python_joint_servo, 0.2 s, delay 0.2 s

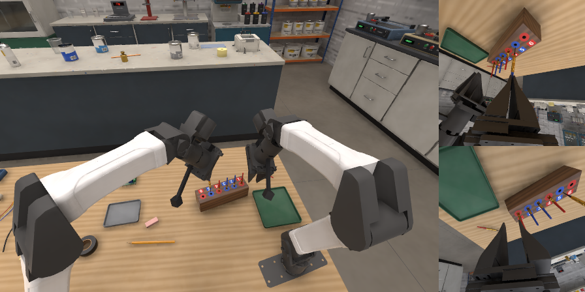R joints 0 -18 120 57 82 13, 297 -269 971, 35 13 -93, 17 96 20, 27. L joints 57 27 68 49 90 -1, 326 -116 1006, 31 -49 -81, 85 53 0, 3. Camera -80 -26 1503, 72 -23 -66, -31 -95 0
right.servo_j([-0.005, -0.311, 2.097, 0.995, 1.438, 0.229])
right.gripper.move(0.027)
left.servo_j([1.002, 0.463, 1.194, 0.862, 1.566, -0.010])
left.gripper.move(0.003)

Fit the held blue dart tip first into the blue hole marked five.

right.servo_j([-0.075, -0.225, 2.051, 0.963, 1.380, -0.012])
left.servo_j([1.002, 0.478, 1.193, 0.862, 1.566, -0.010])
left.gripper.move(0.000)
